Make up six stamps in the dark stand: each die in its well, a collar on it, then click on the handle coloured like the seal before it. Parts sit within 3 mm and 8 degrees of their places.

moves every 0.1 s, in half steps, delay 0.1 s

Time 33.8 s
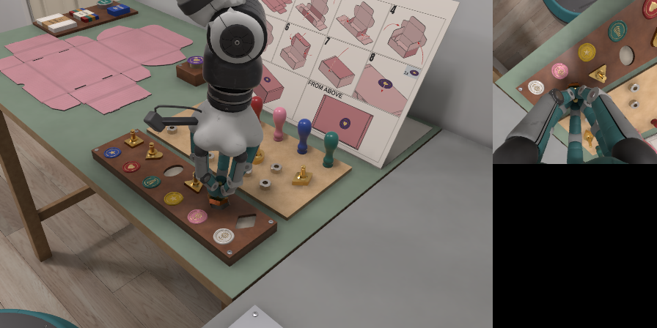C537 R492621391490599504567504574001t500491648i509498647m505508651r495508650l491498647e431482387

R502504501
R504502501
R504500501
R500502500
R498502499501500496500
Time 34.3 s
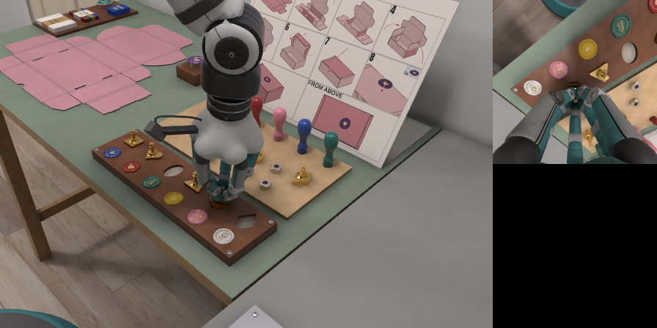C537 R493623391491599507567501574001t500491648i509497647m505508651r496508650l491498647e432483386

R494502498503500491500
R492502497505500485500t500509495i494501497m491490493r507491494l509504495
R491502497506500481500t500501500i499500500m500499500r500499500l500500501
R492502497504500482500t500499500i501500500m500501499r499501499l499500500
Rm501501497
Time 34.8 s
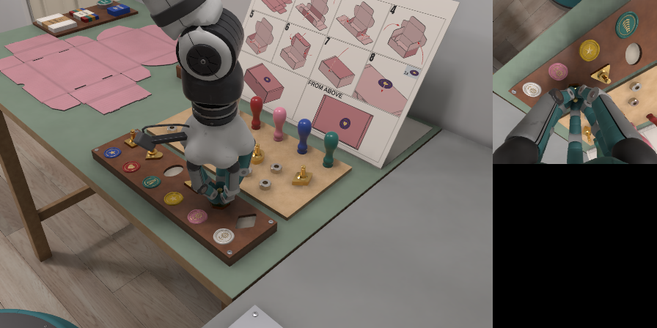C537 R492623391503599510567490574004t500490649i510497648m506508651r495509650l490497649e429480384

Rt500499499i501500499m501501497r499501498l499500499
Ri501499499m501501498
Rt500495500i505498500m503504499r497504499l496498500
Rt500492499i507497500m506506498r495505499l492497499
Rt500492498i505498500m503504498r497504499l494497499
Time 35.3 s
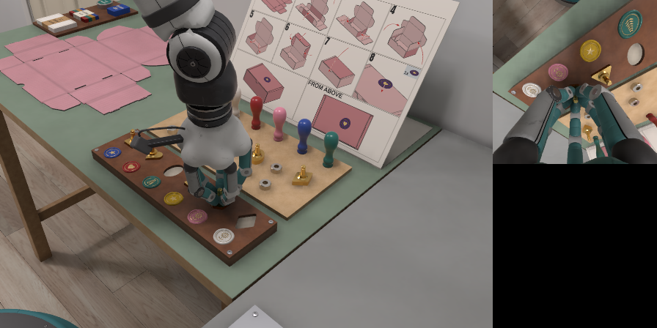C537 R492624391505599510567489574010t500487648i513496647m508511648r493511648l488497648e429479384

Rt500498499i502499500m501502499r498502499l498499499
R498494499i499500500r500500499
R498488499t500502500m500499500
R502470501m500499500
R505446504
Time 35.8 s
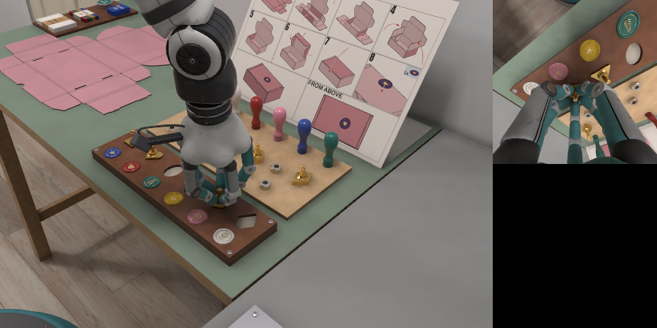C537 R492622391505599510567489574017t500483647i516495647m510514647r491513646l484495646e428478384

R525436514500498500500
R556446529497496501500
R582468544495492503500
R593494550491486503500
R593510550491484503500
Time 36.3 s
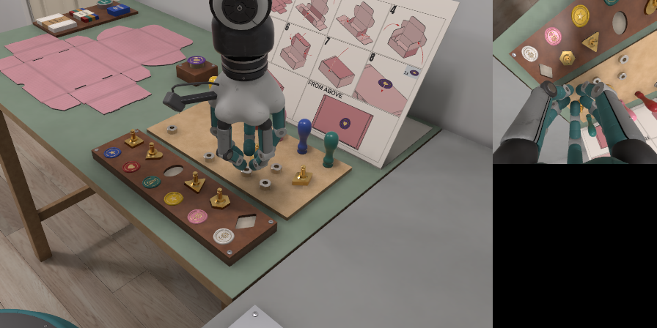C537 R505610397503600508563492577017t500483647i515495647m510513647r491513646l484495646e427477388

R591514549491486503500
R577510542493488502500
R554508528494490500500
R529502514
R511498506
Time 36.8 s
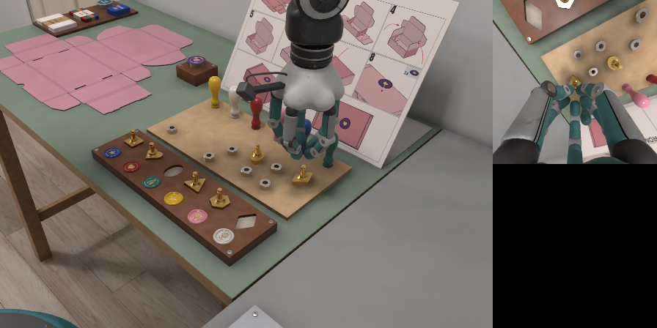C537 R525614408500600500554500584017t500483647i515495647m510513647r491513646l484495646e439495395

hold
R498498499500500500500
hold
hold
R498530499
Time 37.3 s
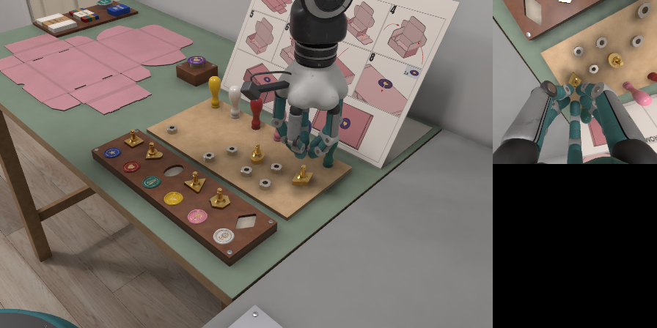C537 R526614408500600500554500584017t500483647i515495647m510513647r491513646l484495646e440497396

R498558499t500502500i498501500m499499500r500499500l501500500
R496558499t500505500i495502500m497496500r502496500l504501500
R498534499t500505500i494502500
R496516499t500505500i494502499m497496500r503496500l505501500
R498508499t500505500i494502499m497495500r503496500l505501500
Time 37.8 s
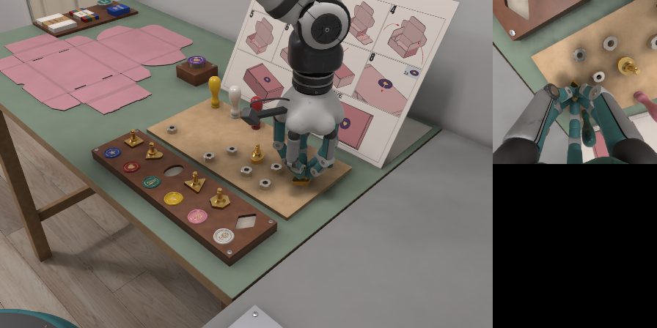C537 R526625408500600500554500584009t500488647i512496648m508511647r492511647l487496647e443503396

R498504499t500506500i492502502m497495500r503496500l505502500
Rt500506499m495493501r504495499l506502499
Rt500504498i495502496m497496497r503496498
Rt500507495i489503490m493491492r506491494l510503494
Rt500508495i488504490m493490491r507491493l510504493
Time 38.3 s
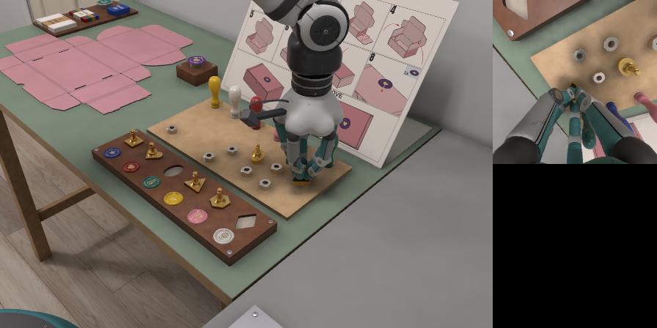C537 R526625408500600500554500584004t500491648i508498650m506508649r493509648l490497648e443504396

Rt500509495i486504490m493490492r507491493l511504493
R498500499t500509495m492489492r507490493l511504493
R498492499t500510494i485505490m492488491r508489492l512505492
R496484494m491487490r509488491l513505491
R477476475500496500500i484504489
R457474452497492501500t500508496i487504492m492489492r507490493l510504494
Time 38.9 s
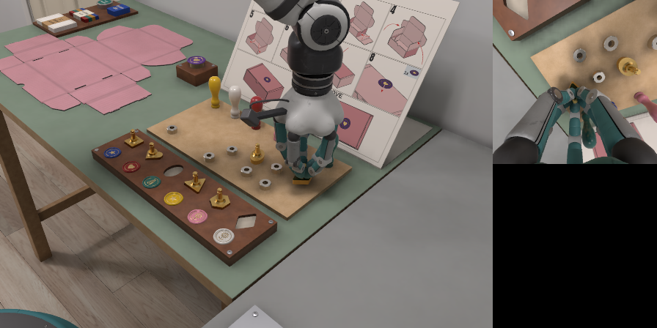C537 R526624408500600500554500584002t500492647i508498648m505508648r494508647l491497647e443503396

R441476430496486505500t500509495i486504491m492488491r508490492l511504493
R430486418494480506500t500510494i484505490m491487490r508488491l512505492
R427490415493478508500t500511493i483505489m490486489r509487490l514505491
R431492421495478509500t500512493i482506488r510487490
R447492438496482507500m490485489
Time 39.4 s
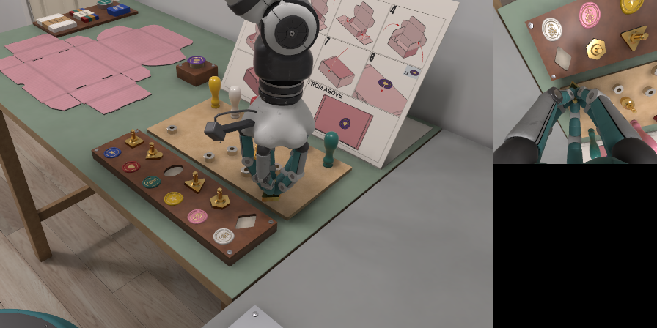C537 R510620390496600496542505591002t500491647i509498648m505508647r494508647l491497647e436489388

R464494461497488503500
R483496482t500511493
R494498494
hold
R497498501499500502500
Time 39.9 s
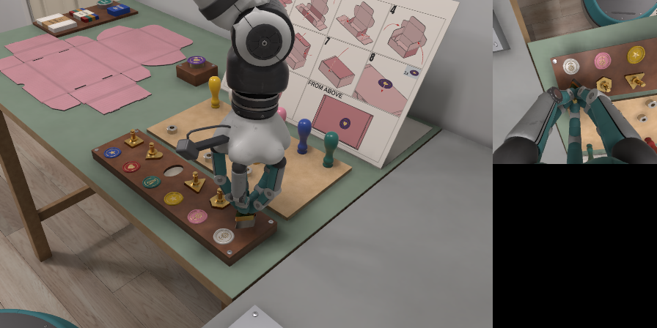C537 R502619380494600494533508594002t500492647i508498648m505508647r494508647l491497647e433485384

hold
hold
R498506499498502499500
R496516499497504501500
R498516499497504501500
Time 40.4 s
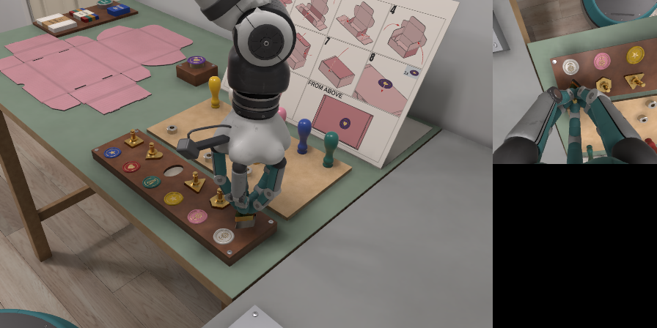C537 R502620380493600493533509594002t500491647i508498648m505508647r494508647l491497647e434485385

R500508500
R501502503
R501500504
R501500503
R500502500
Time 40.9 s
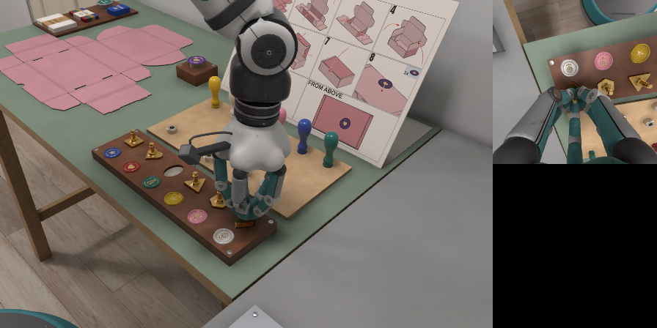C537 R502623381492599492535510593002t500491647i508498648m505508647r494508647l491497647e435488385

R496502499503500497500
R495502496506500494500t500508496i486505491m492489492r507490493l510504494
R495502496509500490500t500503498i495502497m497496497r503497498l504502498
R495502496509500490500t500499500i501500500m501500500r500501500l499500500
R495500496506500494500m500501500
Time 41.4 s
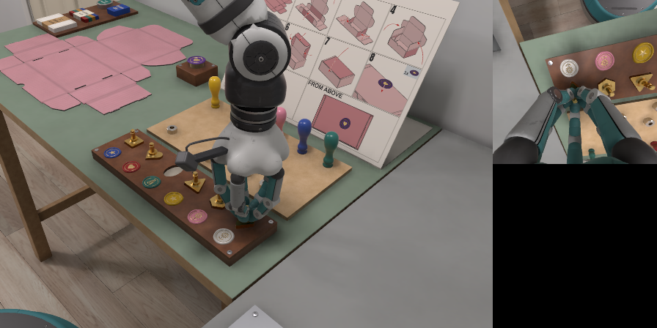C537 R502624381496600496535505593003t500491647i509498648m506508648r494508647l491497647e435487384

R496500499t500499500i501500500m500501500r500501500
Rm500501499r500500499l499500499
Rt500497499i503499499m502502499r498502499l497499499
Rt500495499i506498499m504504499r496505499l494498499
Ri505498499
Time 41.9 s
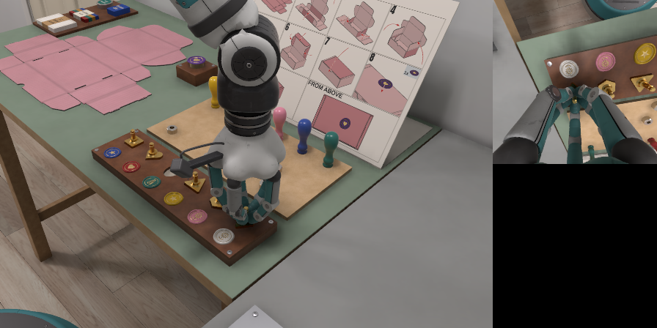C537 R502624380499600499535501594008t500488647i511497648m507510647r493510647l488496646e434486383

Rt500497500r499502500l498499500
R498496499i501499500m500501500l500500501
R498488499
R499476504
R501452517
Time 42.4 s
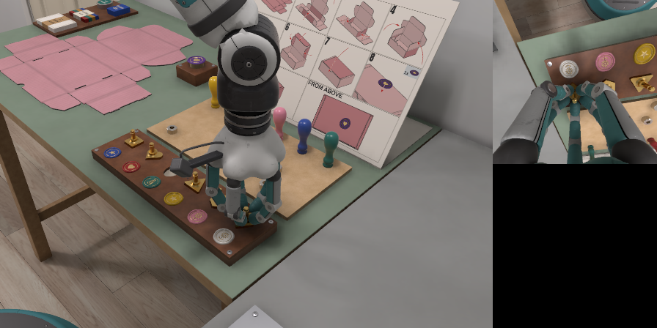C537 R502623380499600499535501594016t500484646i516495647m510513647r490513646l484495647e434485383

R502438539500498500500
R506446571501494498500
R507466599503492499500
R509484613502488501500
R511494613502488501500
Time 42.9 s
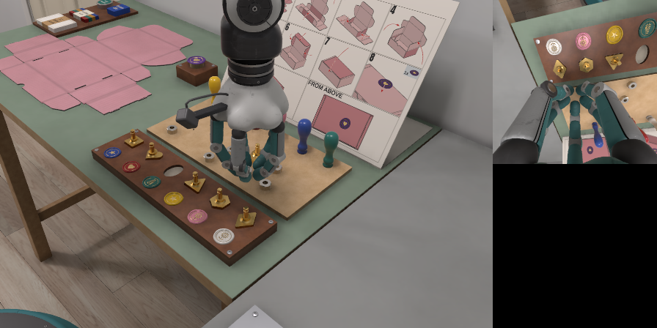C537 R503612394500600499532501595016t500484646i516495647m509513647r491513646l485495647e429479389

R510498611501488498500
R509500602501490498500
R506508571503492499500
R504516539
R501512515
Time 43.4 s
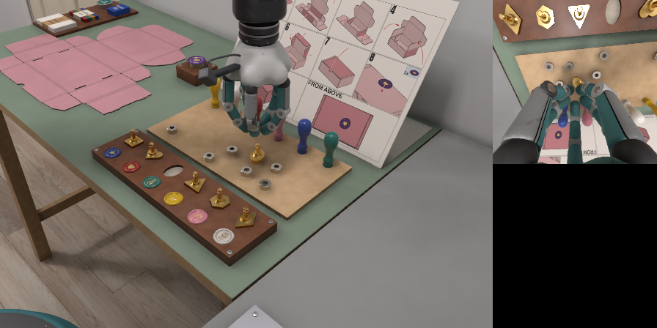C537 R506612421500600500522500597016t500484646i516495647m509513647r491513646l485495647e430484402

hold
hold
hold
hold
hold
R499498497
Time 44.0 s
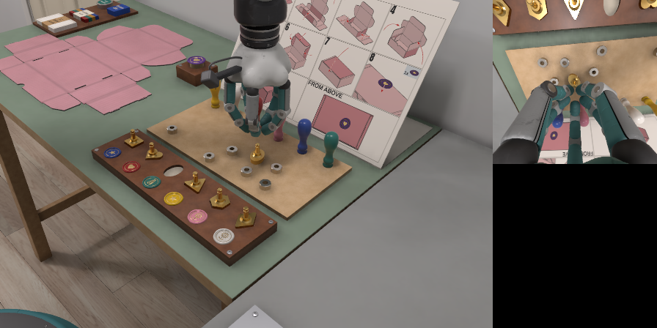C537 R507614423500600500522500598016t500484646i516495647m509513647r491513646l485495647e431485403

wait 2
R499502497
R501528498
R501554498t500501500i497501499m499498500r500499500l502501500
R498554499t500505500i494502499m497496500r502496500l505502500
R498536499i495502500m497496500l505502500
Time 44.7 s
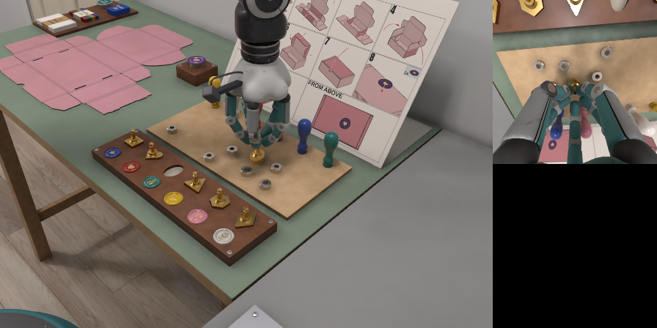C537 R507621423500600500522500598015t500484646i514495647m509513647r491513646l486495647e434489404

R498518499t500505500i495501500m497495500r503496500l506502500
R499510497t500505500i495501500m497495500r503496500l506502500
Rt500505500i493502501m496494500r503496500l508502501
Rt500506499i493502501m496494501r504495499
R498500499t500501499i498500498m498498498r505493501l503501497
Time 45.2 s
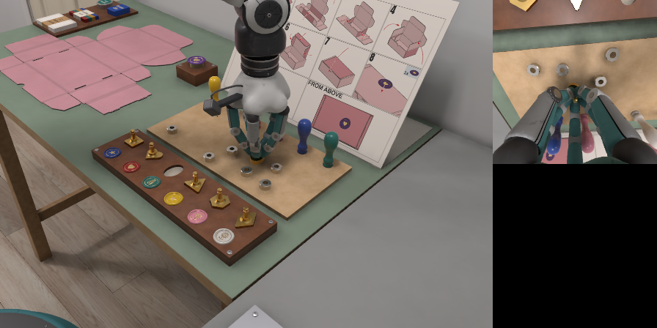C537 R507625423500600500522499598005t500490648i510497650m507509649r493509648l491497650e436492404

Rt500505497i491503494m494492494r504494498l509503495
Rt500509494i485505490m491487489r507490491l515505491
Rt500513492i479507487m488484487r510486486l520507488
R496500499t500513492l520507487
R496492499t500512493l520506487
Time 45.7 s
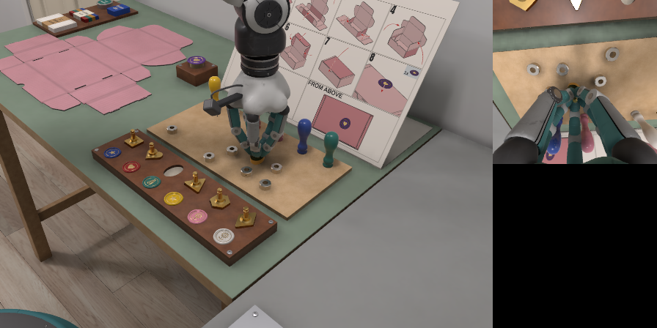C537 R507625423500600500522499598002t500491647i509497649m506507648r494507648l492497649e436492404

R491482497
R465474486497508501500
R432474476497518503500
R408480467494530504500
R397488462492538506500
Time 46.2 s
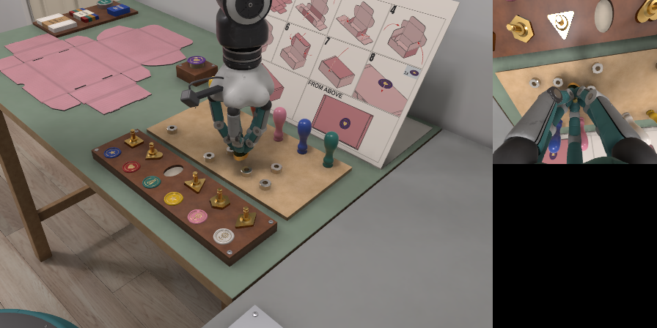C537 R497621420499600499531501595002t500491647i509497649m506507648r494507647l492497649e431485403

R394490463492542506500
R400492465492542506500
R421494472492532506500
R447496481494522504500m489484488r511487489l521505488
R474496489
